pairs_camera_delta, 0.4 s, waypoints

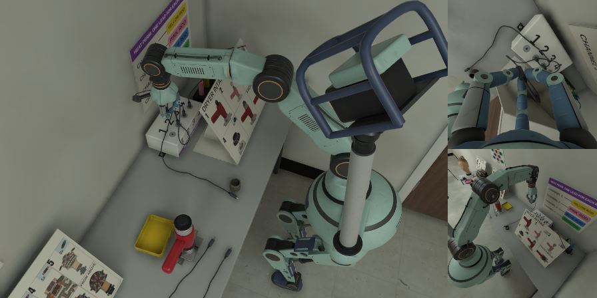R -194 -133 1359, 2 51 86, 13 -86 50, 7, tips 0 -15 144, 10 6 145, -7 3 145. Base. Camera 1276, 0 -59 -81

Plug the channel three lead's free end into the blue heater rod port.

position x=+36 y=-129 z=+59 rotation rx=+12.9 ry=-0.4 rz=-3.6 grip=+3 thumb thumb_x=+0 thumb_y=+17 thumb_z=-10 index index_x=-26 index_y=-14 index_z=-20 middle middle_x=+26 middle_y=-10 middle_z=-19 | base forward=+0 left=+0 turn_left=+0.0
